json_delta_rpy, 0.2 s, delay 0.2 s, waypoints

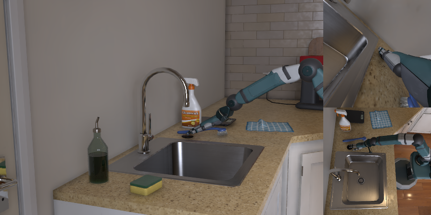R 729 -95 904, 8 -2 -100, 98 -15 9, 30, tips 55 104 74, 27 143 97, 4 154 101. Camera 186 1733 1387, 38 -91 -16, -92 -39 -1

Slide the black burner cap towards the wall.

{"arm": {"position": {"x": 12.5, "y": -2.9, "z": 42.5}, "rotation": {"roll": 0.3, "pitch": 0.9, "yaw": 1.4}, "grip": 0.30, "thumb": {"thumb_x": 0.7, "thumb_y": 0.5, "thumb_z": 0.1}, "index": {"index_x": 0.1, "index_y": 0.0, "index_z": -0.1}, "middle": {"middle_x": 0.0, "middle_y": -2.7, "middle_z": 2.4}}}
